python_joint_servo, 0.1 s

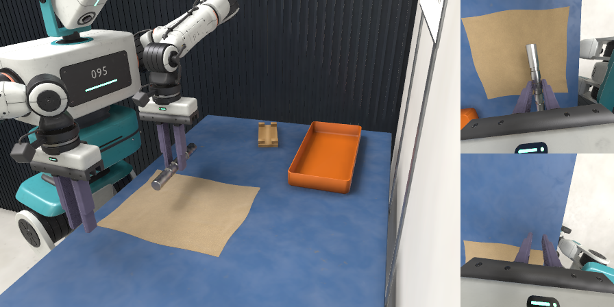R joints 126 63 -117 127 -74 86 -41, 352 -264 71, 0 0 -100, -98 -17 0, 26. L joints 119 13 -107 106 115 -75 9, 361 5 75, 0 1 -100, -97 -23 0, 25. Torso joints 290. Base. Camera 939 -599 515, -50 73 -45, 84 54 -5
right.servo_j([2.192, 1.103, -2.036, 2.211, -1.299, 1.498, -0.713])
right.gripper.move(0.026)
left.servo_j([2.076, 0.224, -1.863, 1.854, 2.015, -1.303, 0.157])
left.gripper.move(0.025)
torso.move(0.290)
base.move(0.000, 0.000, 0.000)

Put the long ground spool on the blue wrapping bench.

right.servo_j([2.195, 1.104, -2.034, 2.212, -1.297, 1.499, -0.712])
left.servo_j([2.043, 0.100, -1.856, 1.775, 2.006, -1.273, 0.169])
left.gripper.move(0.000)
